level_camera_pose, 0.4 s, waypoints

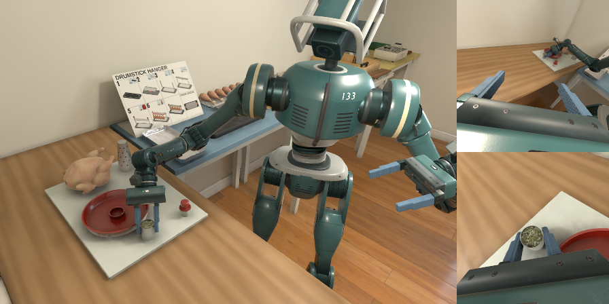R -207 648 612, 13 70 -71, -98 0 -19, 38. L 386 419 541, -94 33 -9, -9 1 100, 110. Base. Camera 693, 2 52 85, 100 -4 0
R448662403513570429402500481038 L596605385406533491491501600110 B500500500

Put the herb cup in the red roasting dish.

R447654403513570429402500482028
